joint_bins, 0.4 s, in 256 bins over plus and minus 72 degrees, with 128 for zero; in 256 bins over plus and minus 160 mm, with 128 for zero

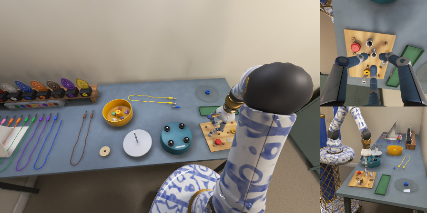R joints -16 27 -21 115 15 41 -20, 470 -6 104, -1 1 -100, 100 9 -1, 30, tips 0 -24 146, 20 12 146, -20 11 146. Torso joints 586. Base. Head 19 52. Camera 12 175 753, 58 20 -79, 32 -95 0

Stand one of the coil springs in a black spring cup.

130 130 128 126 129 128 126 61 128 128 128 128 128 128 128 128 128 128 128 128 128 128 128
